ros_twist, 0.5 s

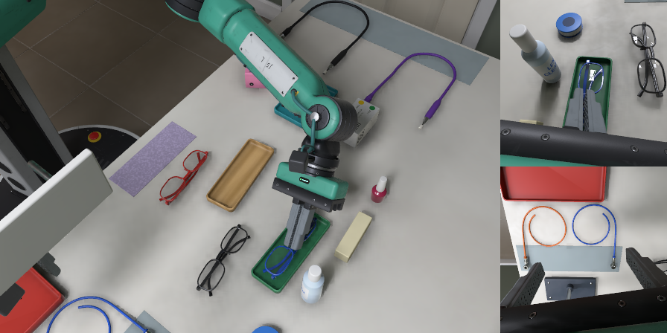R 557 -414 190, 0 0 -100, 0 100 0, 110. L 800 -112 39, 6 -73 -68, -96 16 -25, 3. Camera 917 -439 756, -29 49 -82, 89 45 -4

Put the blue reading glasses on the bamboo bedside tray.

right_twist: {linear: {x: 0.000, y: 0.000, z: 0.000}, angular: {x: 0.00, y: 0.00, z: 0.00}}
right_gripper: {position: 0.110}
left_twist: {linear: {x: -0.056, y: 0.039, z: 0.082}, angular: {x: 0.00, y: 0.05, z: 0.04}}
left_gripper: {position: 0.004}
